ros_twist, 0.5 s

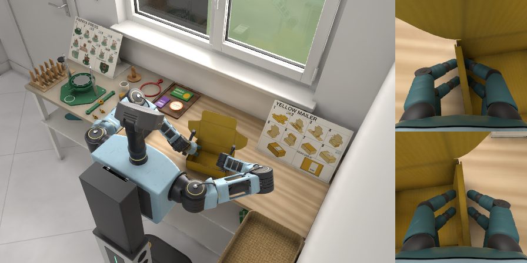R 550 -149 43, 61 14 -78, 12 -99 -8, 17, tips 18 -15 130, 19 18 129, -19 20 129, -19 -17 129. L 528 58 39, 62 2 -79, 4 -100 1, 3, tips 19 7 128, 19 -12 127, -19 -7 126, -19 13 129. Base. Camera -531 -607 1492, 59 36 -72, 55 -84 3

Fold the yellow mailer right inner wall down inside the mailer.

right_twist: {linear: {x: 0.000, y: 0.001, z: -0.002}, angular: {x: -0.06, y: -0.01, z: -0.02}}
right_gripper: {position: 0.000}
right_thumb: {thumb_x: 0.001, thumb_y: 0.015, thumb_z: -0.006}
right_index: {index_x: 0.000, index_y: -0.013, index_z: -0.004}
right_middle: {middle_x: 0.000, middle_y: -0.020, middle_z: -0.007}
right_ring: {ring_x: 0.000, ring_y: 0.014, ring_z: -0.004}
left_twist: {linear: {x: 0.000, y: -0.001, z: 0.000}, angular: {x: 0.00, y: 0.00, z: 0.00}}
left_gripper: {position: 0.000}
left_thumb: {thumb_x: 0.000, thumb_y: 0.000, thumb_z: 0.000}
left_index: {index_x: 0.000, index_y: 0.000, index_z: 0.000}
left_middle: {middle_x: 0.000, middle_y: 0.000, middle_z: 0.000}
left_ring: {ring_x: 0.000, ring_y: 0.000, ring_z: 0.000}
cmd_vel: {linear: {x: 0.000, y: 0.000}, angular: {z: 0.000}}
